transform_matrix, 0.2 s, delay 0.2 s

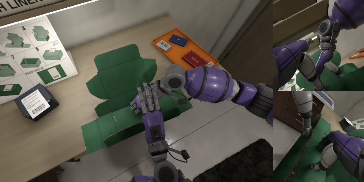R 417 -34 918, 4 0 -100, 11 99 0, 50, tips 15 14 125, 21 79 125, 4 79 125, -13 80 121. L 392 -35 1018, 82 -20 -53, -52 13 -85, 96, tips 8 30 114, 27 -143 97, 4 -153 102, -18 -145 97. Base. Camera 235 90 1500, 43 -20 -88, -45 -89 -1
right matrix: -0.993 0.112 0.037 0.417 0.112 0.994 -0.004 -0.034 -0.037 0.000 -0.999 0.918; gripper: 0.050; thumb: 0.015 0.014 0.125; index: 0.021 0.079 0.125; middle: 0.004 0.079 0.125; ring: -0.013 0.080 0.121
left matrix: -0.236 -0.520 0.821 0.392 -0.972 0.125 -0.200 -0.035 0.001 -0.845 -0.535 1.018; gripper: 0.096; thumb: 0.008 0.030 0.114; index: 0.027 -0.143 0.097; middle: 0.004 -0.153 0.102; ring: -0.018 -0.145 0.097
base: 0.000 0.000 0.000

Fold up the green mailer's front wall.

right matrix: -0.993 0.112 0.038 0.417 0.112 0.994 -0.001 -0.035 -0.037 0.003 -0.999 0.907; gripper: 0.048; thumb: 0.014 0.017 0.125; index: 0.021 0.082 0.126
left matrix: -0.375 -0.393 0.839 0.324 -0.927 0.158 -0.340 -0.038 0.002 -0.906 -0.424 1.022; thumb: 0.004 0.027 0.114; index: 0.026 -0.143 0.097; middle: 0.004 -0.154 0.102
